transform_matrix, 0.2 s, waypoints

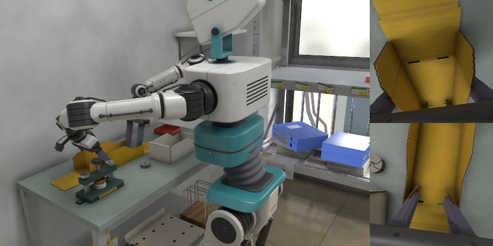R 509 46 887, 2 25 -97, 100 -8 0, 58. L 521 219 877, -3 -49 -87, 100 -7 0, 115. Base. Camera -530 1041 1476, 57 -76 -32, -81 -59 -4
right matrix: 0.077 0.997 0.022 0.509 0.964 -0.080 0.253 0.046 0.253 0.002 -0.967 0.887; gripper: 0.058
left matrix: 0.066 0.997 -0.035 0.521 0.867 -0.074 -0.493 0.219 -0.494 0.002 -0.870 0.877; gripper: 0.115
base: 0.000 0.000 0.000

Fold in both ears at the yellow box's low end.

right matrix: 0.071 0.997 0.025 0.510 0.963 -0.075 0.257 0.058 0.259 0.006 -0.966 0.888
left matrix: 0.067 0.997 -0.035 0.521 0.867 -0.076 -0.493 0.217 -0.494 0.002 -0.869 0.875; gripper: 0.110
